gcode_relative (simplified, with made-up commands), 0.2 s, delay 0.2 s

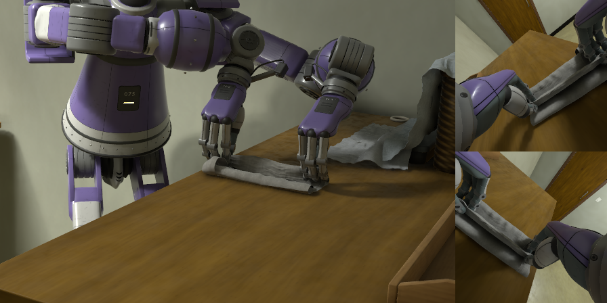R 515 99 954, -1 0 -100, 76 -65 0, 1, tips 16 39 124, 21 55 126, 4 55 125, -13 56 122. L 639 221 954, 0 0 -100, -66 75 0, 1, tips 16 -39 124, 21 -56 126, 4 -54 125, -13 -55 122. Camera 1827 -323 1327, -92 30 -25, 30 95 4

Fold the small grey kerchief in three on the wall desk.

T1 G91 G1 X-1.2 Y2.6 Z1.5 A0.0 B0.0 C0.0 S25.3
T1 M100 (thumb) -0.9 -0.2 0.2
T1 M100 (index) 0.6 -1.9 0.2
T1 M100 (middle) -0.8 -1.2 0.4
T1 M100 (ring) 0.4 3.7 -0.7
T2 G91 G1 X-0.6 Y1.3 Z1.3 A0.0 B0.0 C0.0 S25.5
T2 M100 (index) 0.0 1.1 -0.2
T2 M100 (ring) -0.3 -3.8 1.0
